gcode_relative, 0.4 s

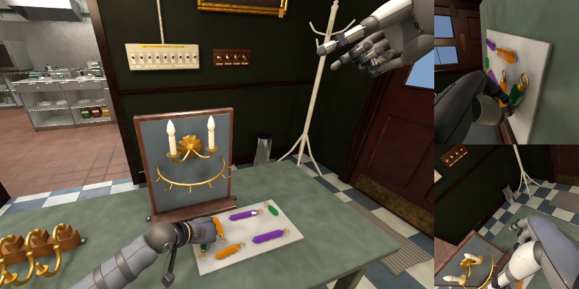R 464 -230 582, 51 67 -54, 68 -70 -23, 72, tips 15 -12 123, 15 105 124, 6 44 75, -10 40 66, -21 39 60. L 585 -5 20, 71 -5 -70, 7 100 0, 0, tips 14 -41 124, 17 -52 126, 6 -44 68, -10 -41 61, -21 -40 55. Base. Camera 141 -8 592, 89 -8 -45, -9 -100 0

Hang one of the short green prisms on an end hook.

T1 G91 G1 X0.0 Y0.0 Z0.0 A0.0 B0.0 C0.0 S71.8
T2 G91 G1 X-8.8 Y1.4 Z19.5 A-0.2 B0.1 C-1.3 S21.5
T2 M100 (thumb) -1.0 24.1 1.4
T2 M100 (index) -3.1 -24.8 1.4
T2 M100 (middle) 0.0 0.1 5.7
T2 M100 (ring) 0.1 -0.2 3.7
T2 M100 (little) -0.1 -0.7 2.2
